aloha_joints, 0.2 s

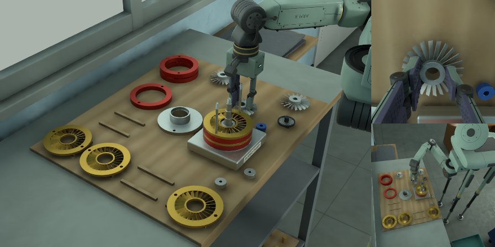R joints 79 97 -77 132 -76 95 -36, 562 -71 50, 0 0 -100, -100 -1 0, 32. Torso joints 619. Base. Camera 23 911 780, 48 -65 -59, -81 -59 -1
[1.379, 1.695, -1.349, 2.312, -1.330, 1.650, -0.621, 0.26, 0.619, 0.000, 0.000, 0.000]

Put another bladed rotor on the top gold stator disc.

[1.363, 1.730, -1.269, 2.295, -1.250, 1.688, -0.652, 0.18, 0.619, 0.000, 0.000, 0.000]
